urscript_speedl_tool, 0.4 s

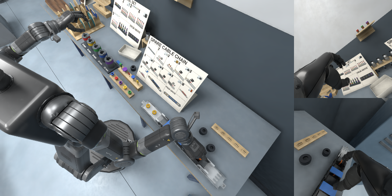R 209 723 92, 8 99 7, 71 -1 -70, 85, tips 15 -3 124, 23 96 126, 6 98 125, -10 41 66, -21 39 60. L -378 477 732, 49 71 51, -49 71 -51, 41, tips 15 -19 124, 24 -75 125, 6 -74 125, -10 -40 66, -22 -39 59. Base. Camera 817, -3 88 46, 100 3 0

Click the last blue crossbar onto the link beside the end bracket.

speedl(in_tool([0.040, -0.088, -0.084, 0.10, -0.03, -0.94]), a=5) # right
rq_move(72) # right
set_thumb([0.000, 0.013, 0.001]) # right
set_index([0.000, -0.003, 0.001]) # right
set_middle([0.000, -0.004, 0.001]) # right
set_ring([0.000, 0.000, 0.000]) # right
set_little([0.000, 0.000, 0.000]) # right
speedl(in_tool([0.001, 0.000, 0.000, 0.00, 0.00, 0.00]), a=5) # left
rq_move(146) # left
set_thumb([0.000, 0.000, 0.000]) # left
set_index([0.000, 0.000, 0.000]) # left
set_middle([0.000, 0.000, 0.000]) # left
set_ring([0.000, 0.000, 0.000]) # left
set_little([0.000, 0.000, 0.000]) # left
set_base([0.000, 0.000, 0.000])
